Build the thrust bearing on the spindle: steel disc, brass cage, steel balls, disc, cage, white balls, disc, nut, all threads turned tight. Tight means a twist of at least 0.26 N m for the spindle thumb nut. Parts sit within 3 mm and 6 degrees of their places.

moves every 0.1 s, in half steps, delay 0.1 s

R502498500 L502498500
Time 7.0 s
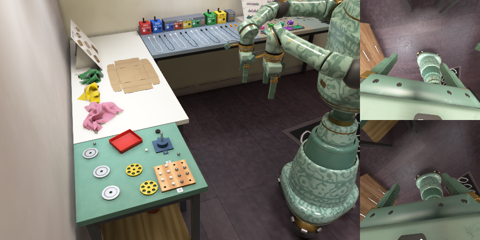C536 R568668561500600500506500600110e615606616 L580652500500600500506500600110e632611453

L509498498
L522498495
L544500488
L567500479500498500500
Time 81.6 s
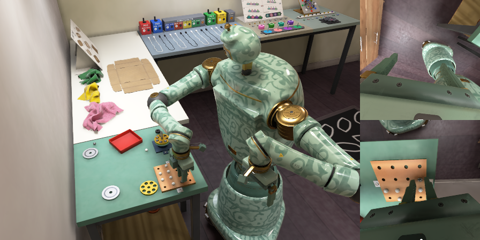C536 R493726454500600500548500412023e467677521 L557701414507600504451500587110e617660383

R502526500
R500512502500500502500
hold
R500500500
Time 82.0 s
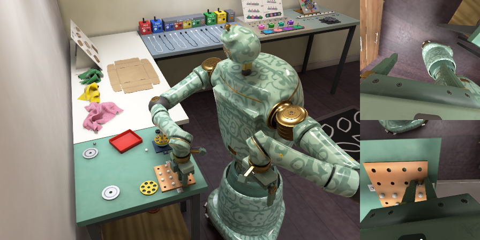C536 R493729454500600500548500412023e468681522 L557701414507600504451500587110e617660383

hold
R502500500500500500488
hold
hold
hold
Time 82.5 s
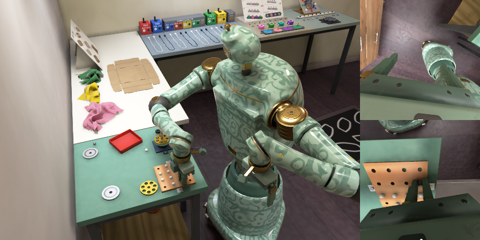C536 R493730454500600500548500412013e468681522 L557701414507600504451500587110e617660383

hold
hold
R500482502
R499464508500498500500
R493442527500496500500
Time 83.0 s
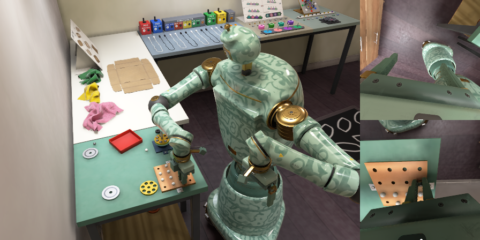C536 R493727454500600500548500413013e468680522 L557701414507600504451500587110e617660383

R488432551500494500500
R481444578500492498500
R475468599500488498500
R471488611502488498500e465500601
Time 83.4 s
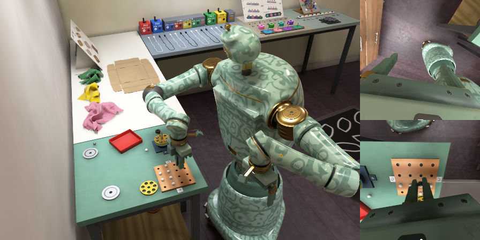C536 R490716466500600499553499415013e461671530 L557701414507600505451500587110e617660383

R471496613502488500500
R473500613502488500500
R473502613502488498500
R473502613502488498500
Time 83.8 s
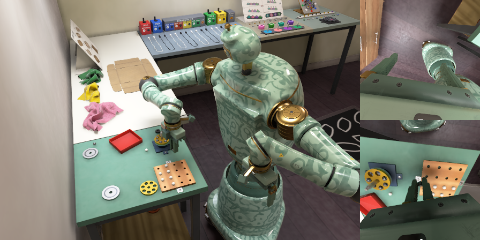C536 R483715489499600499560499420013e455671552 L557701414507600505451500587110e617660383

R473500609502490498500
R478502594
R482504574502498500500
R488506551502498500500e514510556
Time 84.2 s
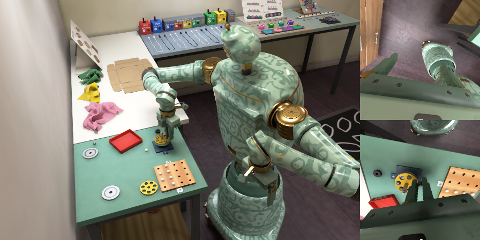C536 R478715509500600499564499423013e456672576 L557701414507600505451500587110e617660383

R494504531
R497502514
R499500506
hold
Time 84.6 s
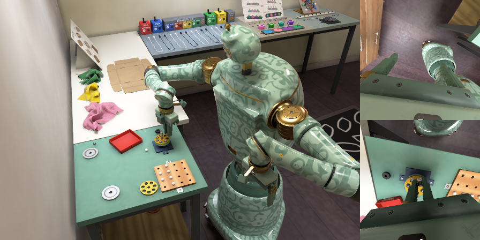C536 R477716515500600500565500424013e458673584 L557701414507600504451500587110e617660383

hold
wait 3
R498508500
R494516497
R494520499
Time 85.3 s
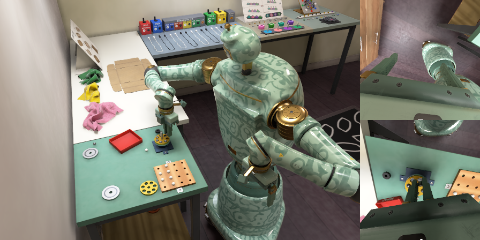C536 R476717515500600500565500424013e458673584 L557701414507600504451500587110e617660383

R496520499
R498514500
hold
R500502500
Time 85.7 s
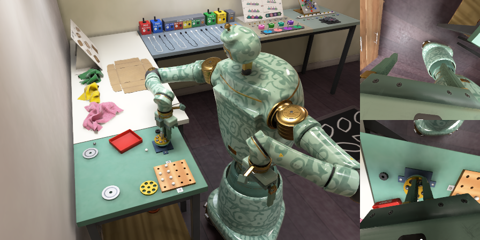C536 R475721515500600500565500424013e459676584 L557701414507600504451500587110e617660383

hold
hold
hold
R502498500498500500504
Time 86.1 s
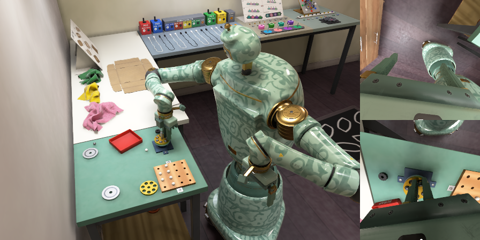C536 R475721515500600500565500424013e459677584 L557701414507600504451500587110e617660383

hold
hold
hold
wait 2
R502484502
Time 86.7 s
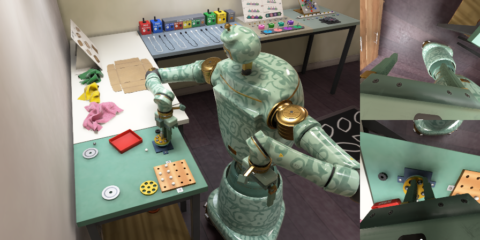C536 R475721515500600499565499424017e459677585 L557701414507600504451500587110e617660383

R502466502500502500500
R496442499499508504500
R486424499497512506506
R457426500495516505500
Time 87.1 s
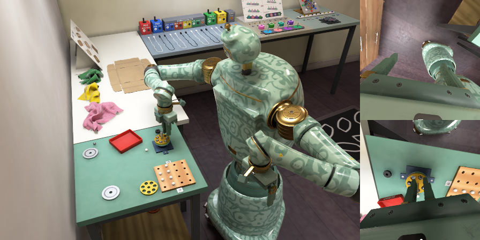C536 R475713515499600499562500422018e458672585 L557701414507600504451500587110e617660383

R428442505495520505500
R405468507497522507500
R395486505496524509500
R393496504496524511500
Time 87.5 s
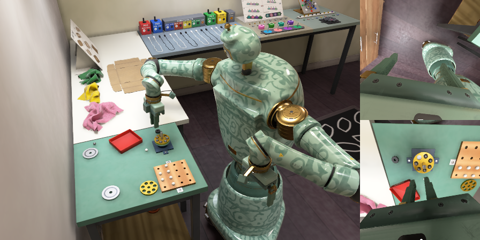C536 R459702516494600496550500414023e458664588 L557701414507600504451500587110e617660383

R391500506493526513500
R391500506495526513500
R391500506495526513500
R391500506497526514500
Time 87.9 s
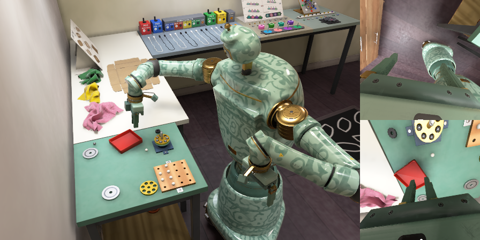C536 R436702517485599495533500406023e458666589 L557701414507600504451500587110e617660383

R391502508497526514500
R393510506497526514500
R395524507497524514500
R401540506500522512500
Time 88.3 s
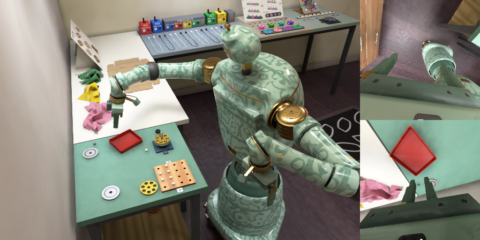C536 R414703518477597496515500401023e457668584 L557701414507600504451500587110e617660383

R407552507500520512500
R414560504500516510500
R422560506499512508500
R434554504499506506500
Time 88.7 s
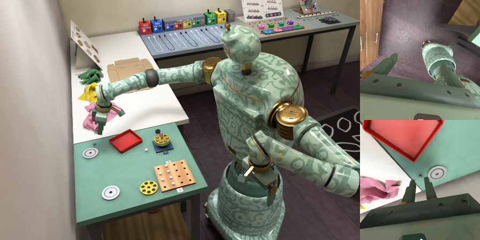C536 R395714519471596500502501400023e456673576 L557701414507600504451500587110e617660383

R449544503
R465530502
R480518500
R490510500
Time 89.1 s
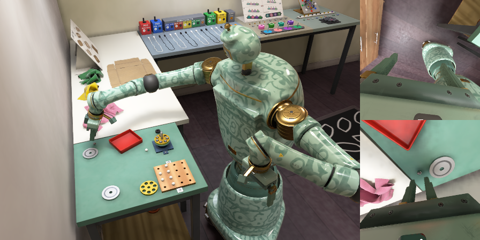C536 R385723520470595500500500400023e456676568 L557701414507600504451500587110e617660383

hold
hold
hold
hold
R502508498
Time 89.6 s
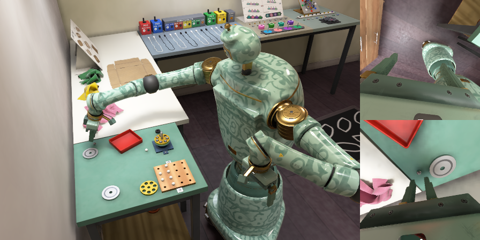C536 R384724520469595500500500400023e456677567 L557701414507600504451500587110e617660383

R504520499
R504530499
R502532498500500502500
R502524500
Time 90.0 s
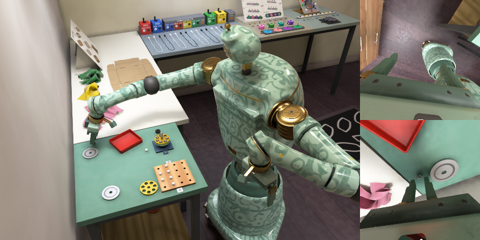C536 R385729520469595500500500400023e456679567 L557701414507600504451500587110e617660383

R502512500
hold
R500500500
R500500500500502500488
hold
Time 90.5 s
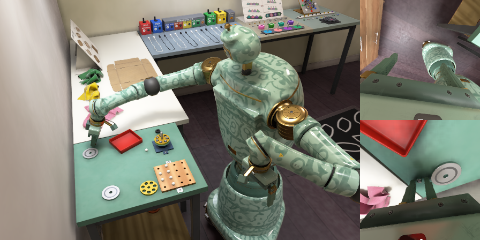C536 R385731520468595500500500400023e457680568 L557701414507600504451500587110e617660383

R502498500500500500500
hold
hold
hold
R500482500
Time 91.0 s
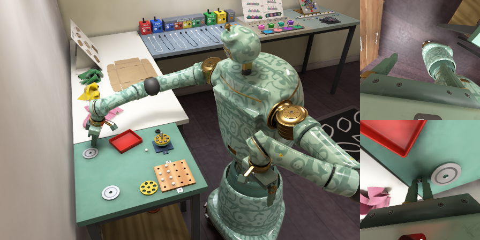C536 R385731520469595500500500400013e457680567 L557701414507600504451500587110e617660383

R502462500498502500500
R506434501498506498500
R510412502497508495500
R514396501495510493500
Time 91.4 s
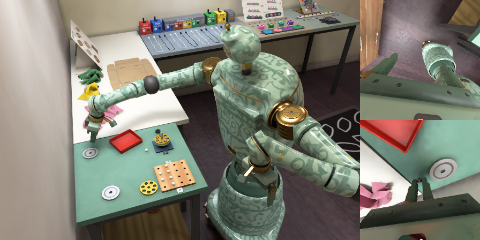C536 R385724520469595500498500400013e456678568 L557701414508600504451500587110e617660383

R522394504496514491500
R543406512496516491500
R565424522494516491500
R587456535494516491500
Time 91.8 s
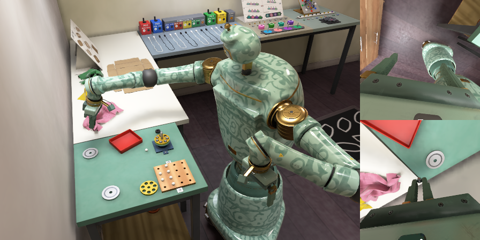C536 R390703521474597499489496401013e455669570 L557701414508600504451500587110e617660383

R601482539492518488500
R608500541492518486500
R611502539492518486500
R612502533492520488500
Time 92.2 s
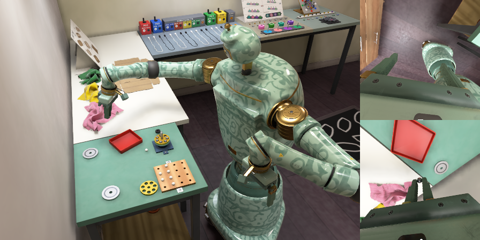C536 R412697529480598496475491404013e460665592 L557701414508600505451500587110e617660383

R614502523492520488500
R615502503490518488500
R614502487490518490500
R613502472492518490500
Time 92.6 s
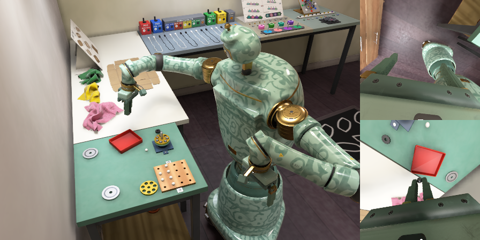C536 R435697532485599492461487409013e465663603 L557701414508600504450500587110e617660383

R610502466492516490500
R609504461492514490500
R607512463493514493500
R593536469493512495500
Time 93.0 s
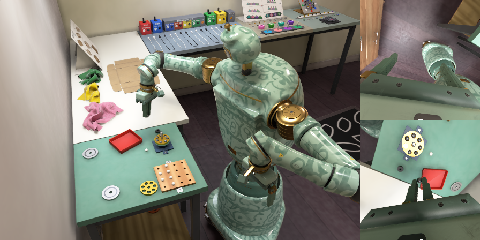C536 R455697526488599488452484414013e465661603 L557701414508600504451500587110e617660383

R578560476495508495500
R552572485
R527566495
R513550498
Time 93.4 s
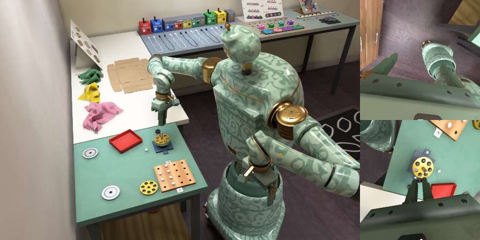C536 R470708521490598486446483418013e463666599 L557701414507600504451500587110e617660383

R508532501
hold
R502504500
hold
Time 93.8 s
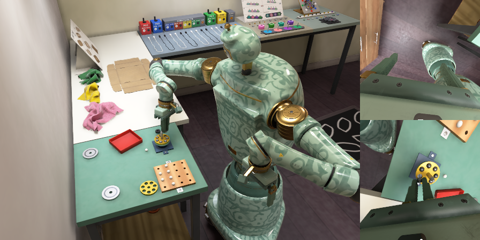C536 R472715521490598485446483418013e464670599 L557701414507600504451500587110e617660383

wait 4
R498506500
R494514497
R494520497
R496520497
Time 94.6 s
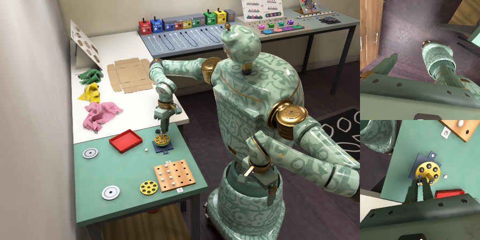C536 R472717520491599486446483418013e464671599 L557701414507600504451500587110e617660383

R498514498
R500506498500502500504
R500502500
hold
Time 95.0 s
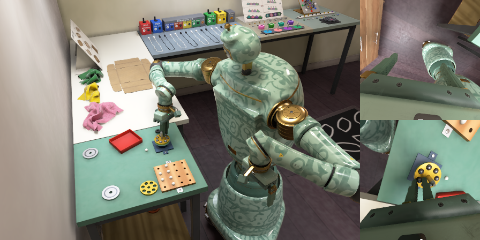C536 R471720520491599486446483418017e464673599 L557701414507600504451500587110e617660383

hold
hold
hold
R502486502
R497472506500498502500
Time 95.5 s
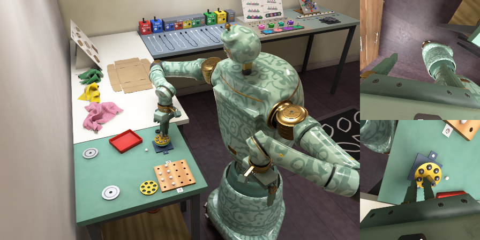C536 R471720520491599486445483418017e464673599 L557701414507600504451500587110e617660383

R468474510502492502500
R432486514506486503500
R406494515509482506500
R397498517509478506500
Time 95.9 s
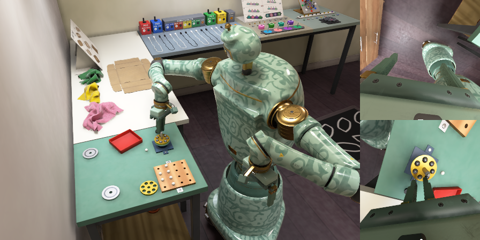C536 R465716522490599487450484415017e465670601 L557701414507600504451500587110e617660383

R395498519511476508500
R393498519510474510540
R392498510510472512540
R392500498510472512540
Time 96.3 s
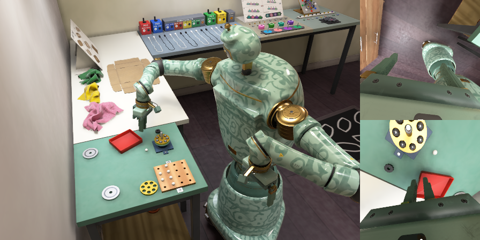C536 R443716525487599492466488407026e464671600 L557701414507600504451500587110e617660383

R394498480510472514530
R399498465510472514500
R403496451510472514500
R406498446508474514500
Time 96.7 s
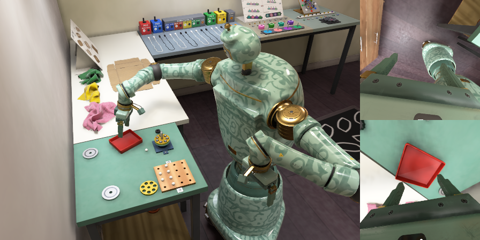C536 R421716522481598496486493401086e460673590 L557701414507600504451500587110e617660383

R407498442505476515500
R407500442505478515500
R408508446504480513500
R413518453502484511500
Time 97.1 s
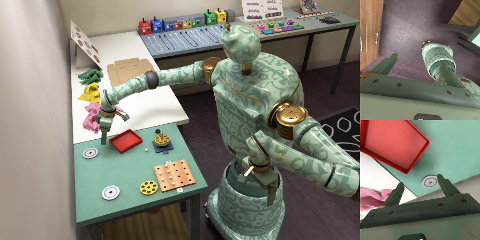C536 R401716511473596497504498400086e456675572 L557701414507600504451500587110e617660383

R429526468
R445528479501496506500
R463524489
R477516492
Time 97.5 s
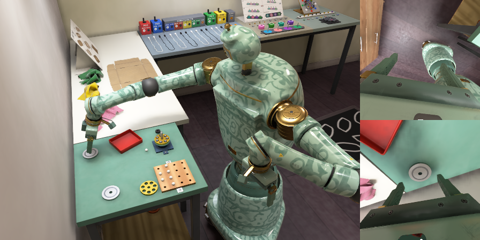C536 R385722504470595496512500401086e456675553 L557701414507600504451500587110e617660383

R489506496
hold
hold
hold
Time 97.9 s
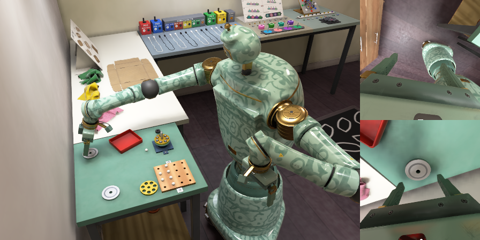C536 R383723503469595496512500401086e456675551 L557701414507600504451500587110e617660383

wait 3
R502510500
R504522503
R504534503500502500500
R504536503
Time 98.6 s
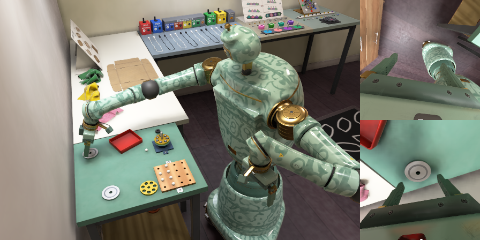C536 R383726503469595496512500401086e456676551 L557701414507600504451500587110e617660383

R502528500
R502514500
R502504500
hold
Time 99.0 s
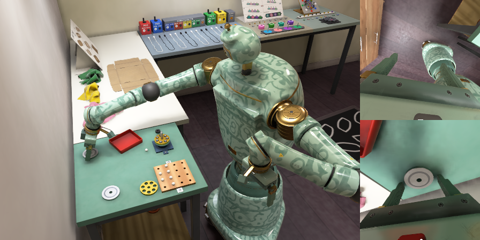C536 R383731503469595496511500401086e457678551 L557701414507600504451500587110e617660383

hold
R500500500500500500479
hold
hold
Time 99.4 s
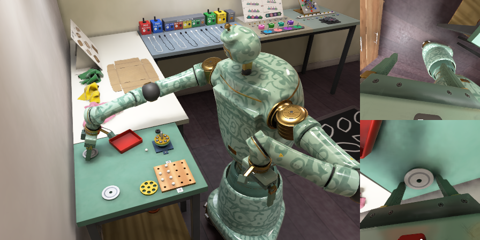C536 R383732503469595496511500401071e457679551 L557701414507600504451500587110e617660383

hold
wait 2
R504482501500502500490
R508464501
R522438500500510500500
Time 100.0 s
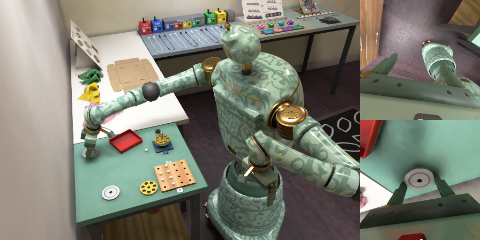C536 R384730503469595497510500401072e457678551 L556701414508600504451500587110e617660383

R538420501500520498500
R551410501500530498500e492468531
R561412501500534500500
R575426500500536500500
